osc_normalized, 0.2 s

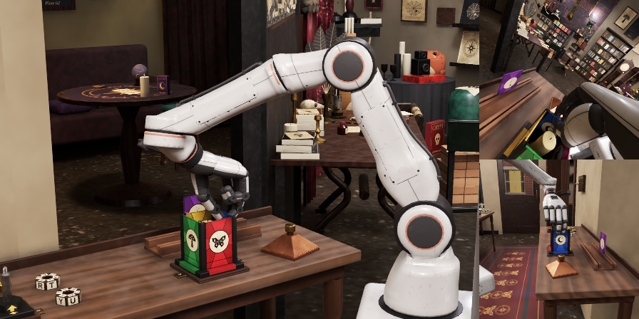R 521 -143 126, -7 -16 -98, -54 -82 18, 0, tips 25 64 172, 31 84 176, 6 81 174, -14 57 94, -30 56 85. Camera 30 1544 664, 25 -94 -22, -97 -25 -1

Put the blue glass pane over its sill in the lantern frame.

[0.000, 0.000, 0.000, 0.000, 0.000, 0.000, 1.00, 0.000, -0.006, 0.003, -0.001, 0.013, 0.001, 0.000, 0.013, 0.001, 0.000, 0.000, 0.000, 0.000, 0.000, 0.000]
